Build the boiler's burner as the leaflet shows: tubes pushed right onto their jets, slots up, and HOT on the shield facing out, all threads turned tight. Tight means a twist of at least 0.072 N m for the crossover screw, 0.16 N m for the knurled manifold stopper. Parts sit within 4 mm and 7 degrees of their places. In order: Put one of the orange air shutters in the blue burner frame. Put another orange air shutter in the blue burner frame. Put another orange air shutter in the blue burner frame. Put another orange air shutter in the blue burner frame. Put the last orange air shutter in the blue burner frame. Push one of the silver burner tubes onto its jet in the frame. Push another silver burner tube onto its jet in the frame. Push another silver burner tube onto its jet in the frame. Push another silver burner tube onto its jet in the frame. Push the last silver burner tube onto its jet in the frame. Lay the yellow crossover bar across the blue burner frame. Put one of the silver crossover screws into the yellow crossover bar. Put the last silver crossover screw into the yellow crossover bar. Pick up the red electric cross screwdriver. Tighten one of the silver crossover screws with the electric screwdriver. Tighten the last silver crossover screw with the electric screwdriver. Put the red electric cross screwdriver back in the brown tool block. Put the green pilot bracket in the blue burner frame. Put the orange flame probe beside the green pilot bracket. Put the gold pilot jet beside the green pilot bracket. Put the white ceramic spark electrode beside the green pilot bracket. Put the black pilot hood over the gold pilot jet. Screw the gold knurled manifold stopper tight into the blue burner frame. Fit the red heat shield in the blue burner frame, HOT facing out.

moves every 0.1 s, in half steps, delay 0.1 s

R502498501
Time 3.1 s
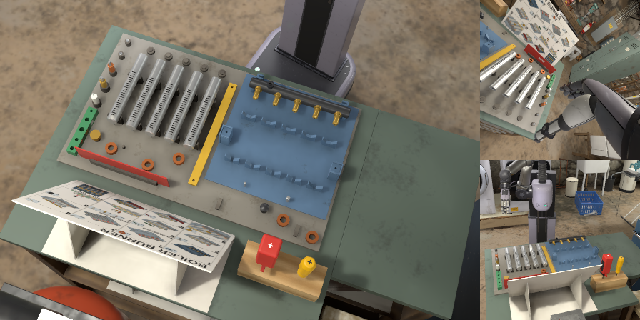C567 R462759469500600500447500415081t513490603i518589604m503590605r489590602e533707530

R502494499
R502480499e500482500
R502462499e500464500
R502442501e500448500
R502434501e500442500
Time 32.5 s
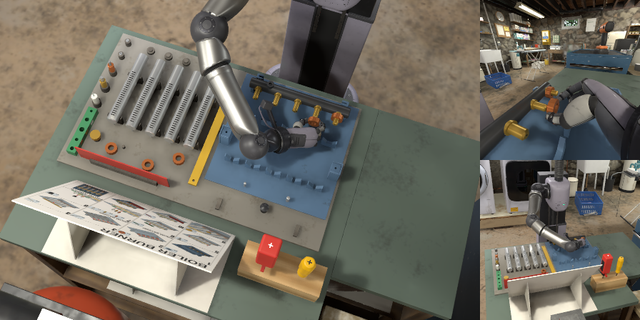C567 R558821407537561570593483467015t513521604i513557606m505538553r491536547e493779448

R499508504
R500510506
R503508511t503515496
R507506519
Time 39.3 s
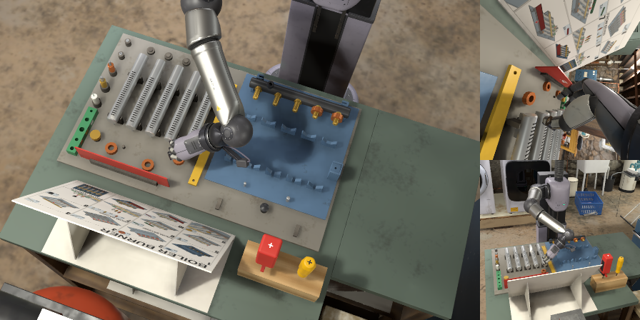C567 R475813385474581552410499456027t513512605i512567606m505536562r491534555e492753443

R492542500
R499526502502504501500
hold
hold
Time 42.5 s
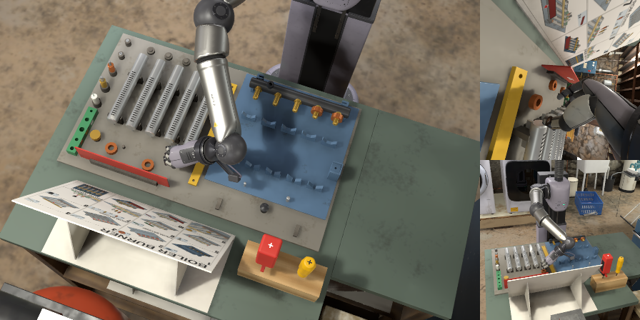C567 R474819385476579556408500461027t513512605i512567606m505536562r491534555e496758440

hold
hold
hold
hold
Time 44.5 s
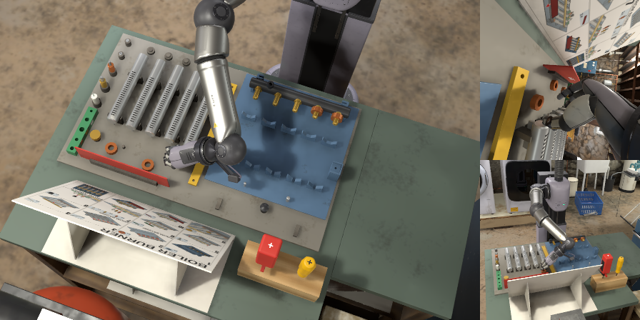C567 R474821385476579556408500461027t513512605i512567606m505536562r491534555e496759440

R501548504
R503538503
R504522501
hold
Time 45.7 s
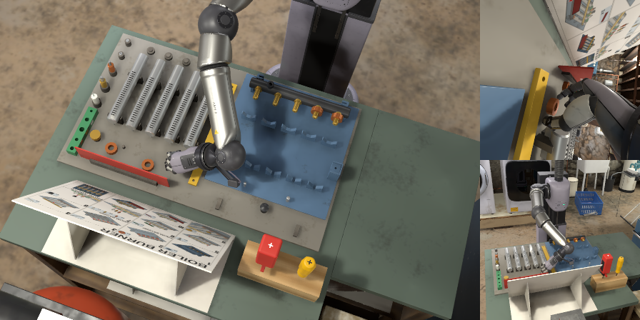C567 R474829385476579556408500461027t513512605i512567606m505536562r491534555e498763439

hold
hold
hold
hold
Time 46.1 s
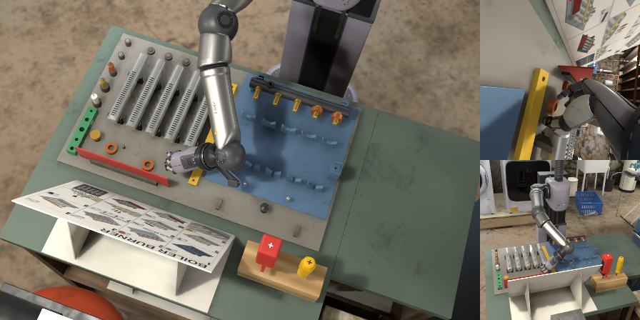C567 R474829385476579556408500461027t513512605i512567606m505536562r491534555e498763439

hold
hold
hold
hold
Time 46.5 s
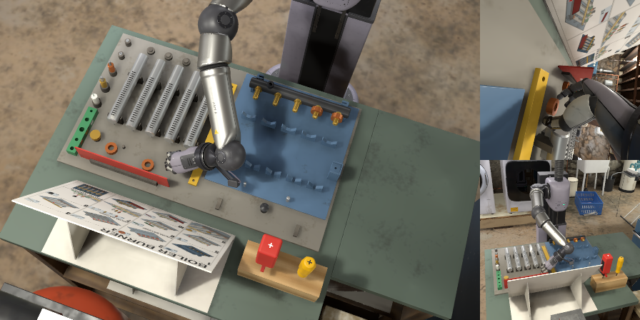C567 R474829385476579556408500461027t513512605i512567606m505536562r491534555e498763439

hold
Rt500506500i500495500
hold
Rt500506500i500494500
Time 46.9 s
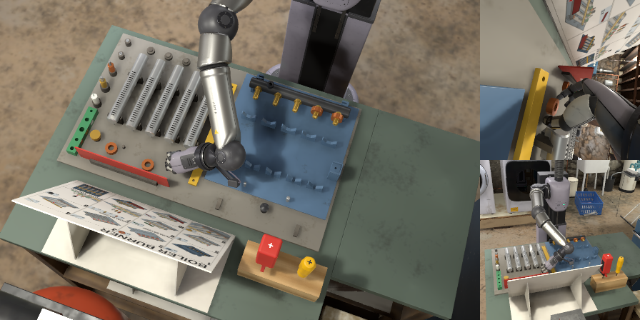C567 R474829385476579556408500461022t513516605i512563606m505536562r491534555e498763439

Rt500505500i500494500
Rt500505500i500493500
Rt499505500i500493500
Rt500504499i501494499
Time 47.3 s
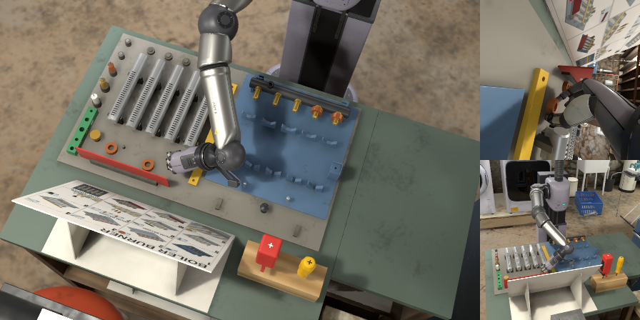C567 R474828385476579556408500461016t513520605i512559606m505536562r491534555e498763439

Rt501510497i502489497m500500498r500500498
Rt501515495i502485495m500500497
Rr500500497
R502496501t501516496i502485496m500500497
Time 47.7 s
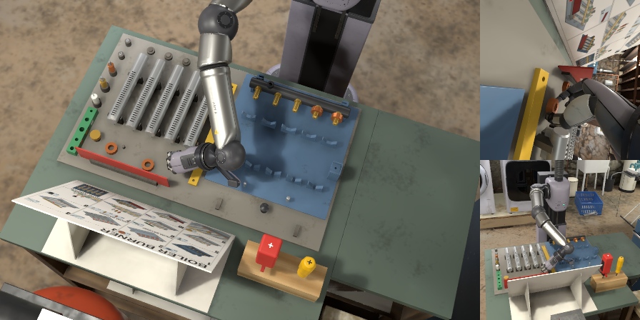C567 R474829385476579556408500461014t513521604i512557605m505537559r491534553e498763439

R502490501r500500498
R502480501m500500497r500500498e493496504
R501464502
R503444503t501514496i502484495m500500497r500501498
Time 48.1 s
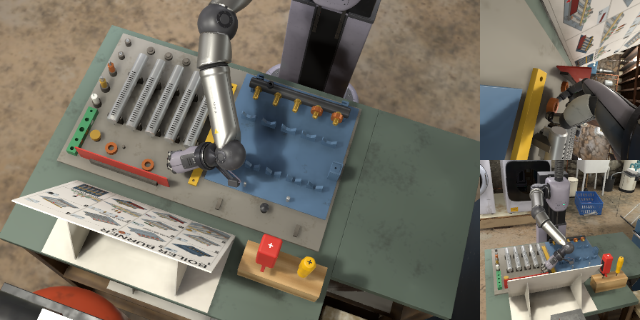C567 R474826385476579556408500461014t513521604i513558606m505537556r491534551e497762440

R505424504500498500500
R513416506496492499500m500500498r500501498
R522418511489480495500
R536432519482466491500e431442557
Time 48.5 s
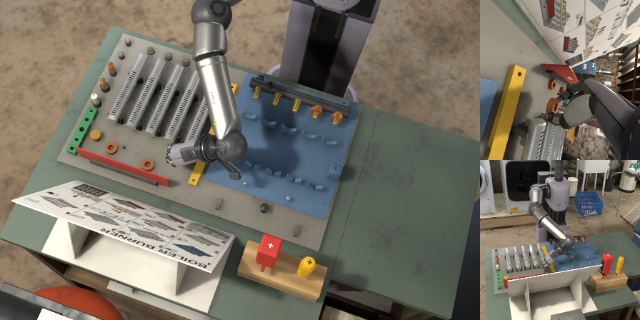C567 R475815385474580554410500457014t513521604i512557605m506537554r491535548e493754443

R552452528473448484500m500501499r500501499e417450578
R567470534467436478500e412464593
R577484537462428472500e413480604
R582492539464424467500
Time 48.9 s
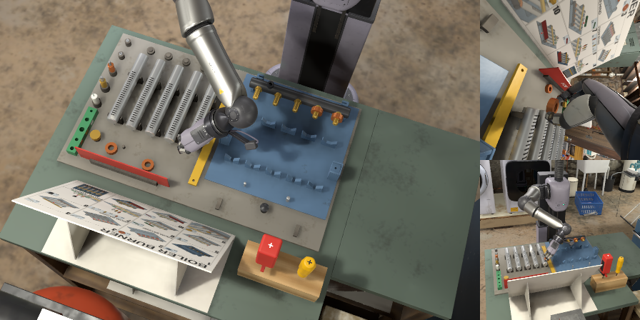C567 R483809389469590531427498431014t513521604i512557605m506538553r491536548e479747456

R582496539466422461500
R581496538471420458500
R581496538474420455500
R579498538478420454500
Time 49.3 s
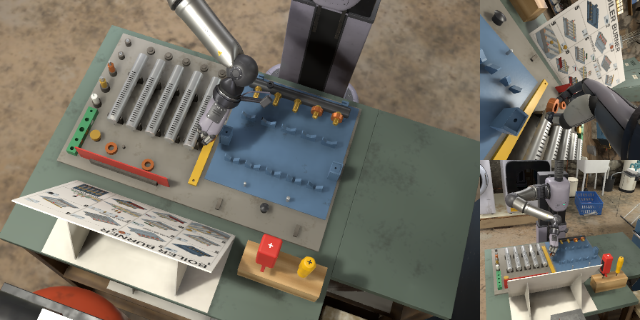C567 R496809394482598503462496407014t513521604i512557605m506538553r491536547e469748474

R577498535483420451500
R576500533489418451500
R575500530494418448500
R573500528499420448500e493522531
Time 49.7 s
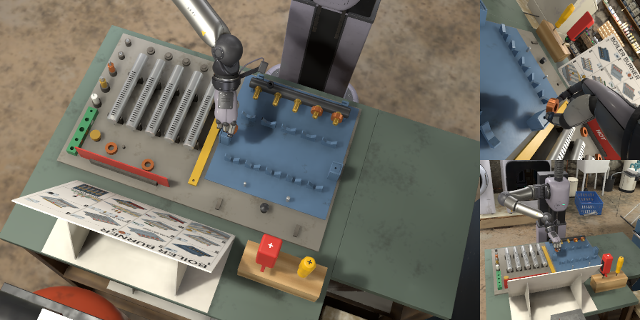C567 R509809399510599495505494400014t513521604i512557605m506538553r491536547e465750487

R572498523503422449500e498528506
R573500521507424448500e502540480
R574500519513422450500e509542457
R578500519517420449500e515546436
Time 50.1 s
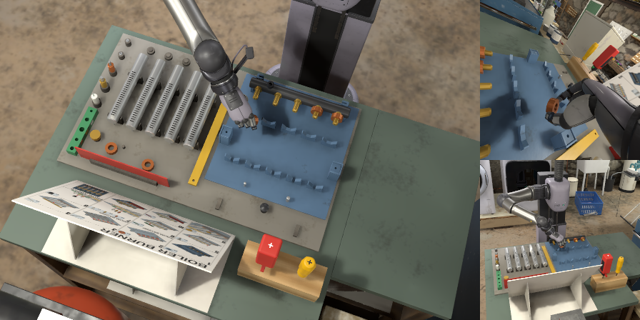C567 R521809404536593509544491410014t513521604i512557605m506538553r491536547e465755486

R580500519522420452500e528552412
R582498518526420453500
R584498520531420459500
R582506520533424464500
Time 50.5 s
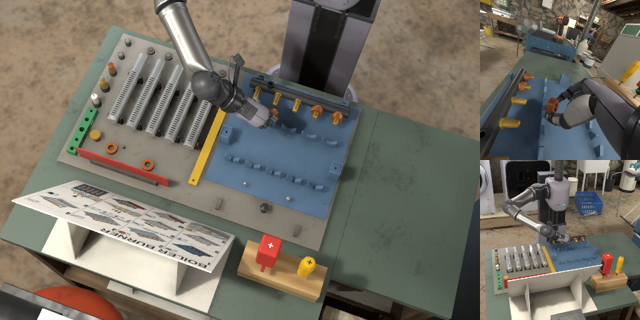C567 R534809408547579539576487436014t513521604i512557605m506538553r491536547e470763471

R574518519534432470500
R562534516530444477500
R544550513521458485500t500515497
R529556508513474491500
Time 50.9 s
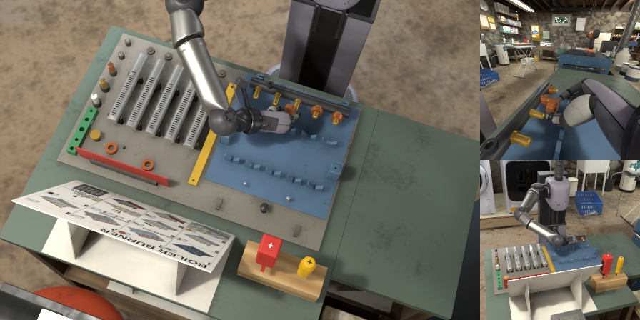C567 R544813411540563566591483462014t513521604i512557605m506538553r491536547e481770456

R515550506507486498500
R509540505
hold
hold
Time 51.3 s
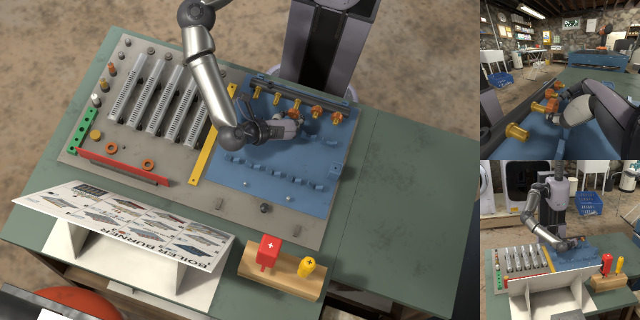C567 R546820412536561571593483467015t513521605i512557605m506538553r491536547e486774452

R502502501
hold
hold
hold
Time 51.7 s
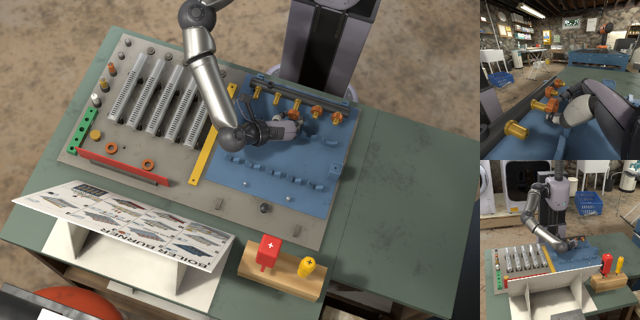C567 R546820412536561571593483467015t513521605i512557605m506538553r491536547e486774452

hold
hold
hold
hold
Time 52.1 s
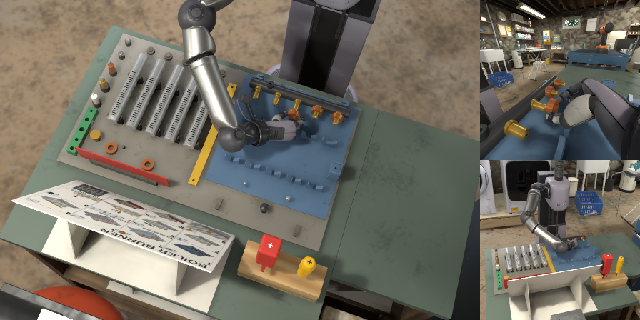C567 R546820412536561571593483467015t513521605i512557605m506538553r491536547e486774452

hold
hold
hold
hold
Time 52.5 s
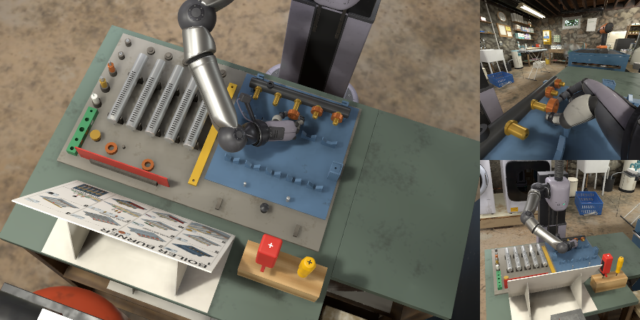C567 R546820412536561571593483467015t513521605i512557605m506538553r491536547e486774452

hold
hold
hold
hold
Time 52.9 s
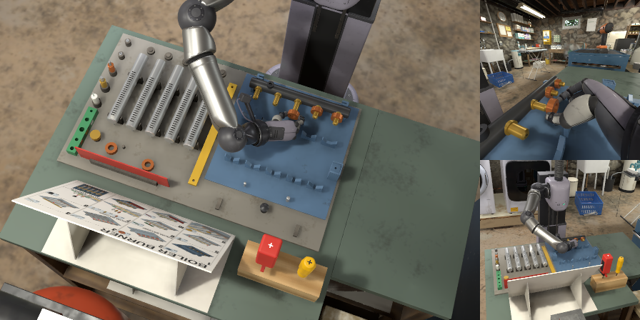C567 R546820412536561571593483467015t513521605i512557605m506538553r491536547e486774452

hold
hold
hold
hold
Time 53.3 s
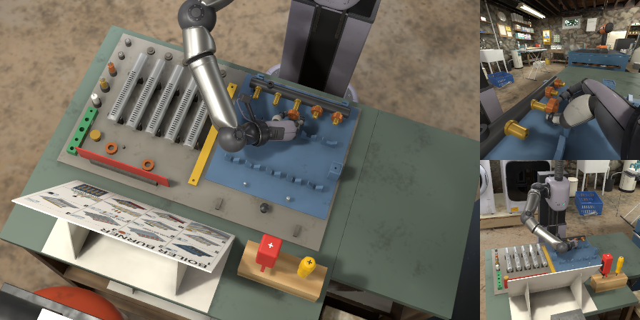C567 R546820412536561571593483467015t513521605i512557605m506538553r491536547e486774452

hold
hold
hold
hold
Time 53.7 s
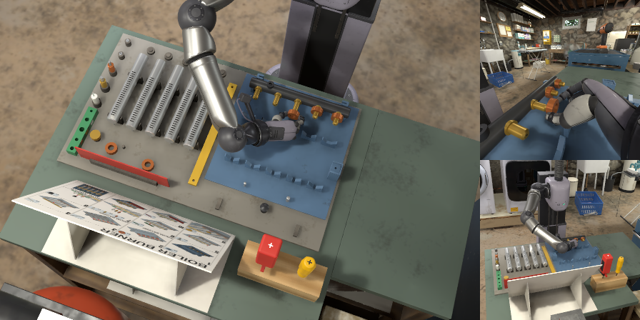C567 R546820412536561571593483467015t513521605i512557605m506538553r491536547e486774452

hold
R502504501
R503508503
R503512505
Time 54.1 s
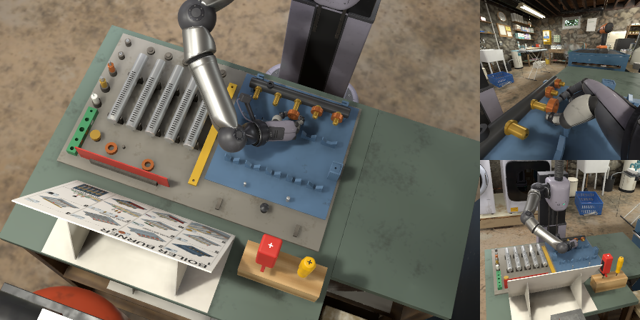C567 R546821412536561571593483467015t513521605i512557605m506538553r491536547e486774452

R505510510
R508506517
R511502526
R513500533
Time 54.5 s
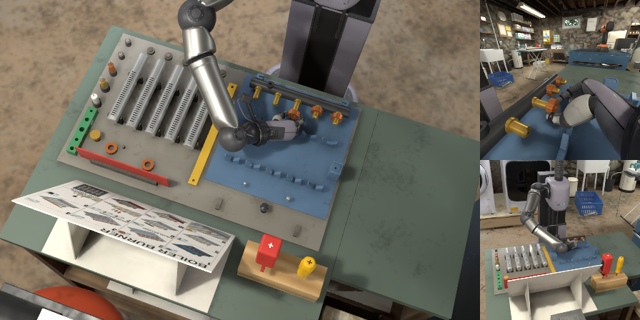C567 R546822414536561571593483467015t513521605i512557605m506538553r491536547e485775453

R514500537e479508523
R513500533e481506522
R511498526
R508498517
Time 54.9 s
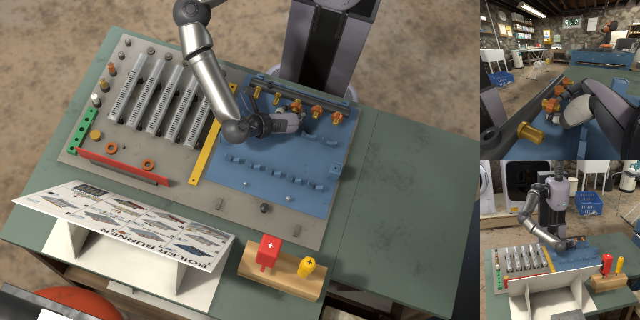C567 R548822419536561571593483467015t513521605i512557605m506538553r491536547e482775456

hold
hold
hold
hold
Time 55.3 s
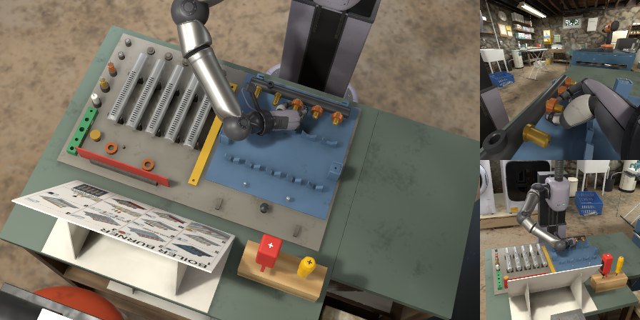C567 R548822420536561571593483467015t513521605i512557605m506538553r491536547e481775457

hold
hold
hold
R502500501
